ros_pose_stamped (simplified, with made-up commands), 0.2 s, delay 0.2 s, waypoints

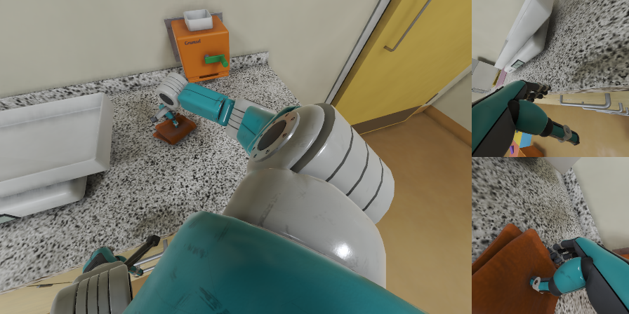R 418 -328 23, -4 2 -100, 95 -31 -5, 35, tips 10 7 82, 14 52 83, 3 52 83, -8 52 80, -18 53 74. L 255 19 41, 0 0 -100, -100 0 0, 63, tips 10 8 81, 14 -69 82, 3 -70 83, -8 -70 80, -19 -69 68. Camera 61 -65 417, 24 -49 -84, -90 -44 0
right_pose: {position: {x: 0.4175, y: -0.3284, z: 0.0228}, orientation: {x: -0.809, y: -0.588, z: 0.012, w: 0.021}}
right_gripper: {position: 0.0352}
right_thumb: {thumb_x: 0.0098, thumb_y: 0.0070, thumb_z: 0.0821}
right_index: {index_x: 0.0141, index_y: 0.0520, index_z: 0.0829}
right_middle: {middle_x: 0.0029, middle_y: 0.0522, middle_z: 0.0825}
right_ring: {ring_x: -0.0081, ring_y: 0.0523, ring_z: 0.0804}
right_little: {little_x: -0.0176, little_y: 0.0526, little_z: 0.0736}
left_pose: {position: {x: 0.2548, y: 0.0189, z: 0.0407}, orientation: {x: 0.707, y: -0.707, z: -0.002, w: 0.000}}
left_gripper: {position: 0.0634}
left_thumb: {thumb_x: 0.0099, thumb_y: 0.0076, thumb_z: 0.0813}
left_index: {index_x: 0.0139, index_y: -0.0694, index_z: 0.0821}
left_middle: {middle_x: 0.0027, middle_y: -0.0697, middle_z: 0.0827}
left_ring: {ring_x: -0.0083, ring_y: -0.0703, ring_z: 0.0802}
left_little: {little_x: -0.0186, little_y: -0.0686, little_z: 0.0676}

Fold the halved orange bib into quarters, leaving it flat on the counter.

right_pose: {position: {x: 0.4120, y: -0.3264, z: 0.0230}, orientation: {x: -0.809, y: -0.588, z: 0.013, w: 0.021}}
right_gripper: {position: 0.0211}
right_thumb: {thumb_x: 0.0097, thumb_y: 0.0142, thumb_z: 0.0822}
right_index: {index_x: 0.0141, index_y: 0.0441, index_z: 0.0829}
right_middle: {middle_x: 0.0030, middle_y: 0.0443, middle_z: 0.0825}
right_ring: {ring_x: -0.0081, ring_y: 0.0444, ring_z: 0.0804}
right_little: {little_x: -0.0179, little_y: 0.0592, little_z: 0.0715}
left_pose: {position: {x: 0.2550, y: 0.0187, z: 0.0402}, orientation: {x: 0.707, y: -0.707, z: -0.001, w: 0.000}}
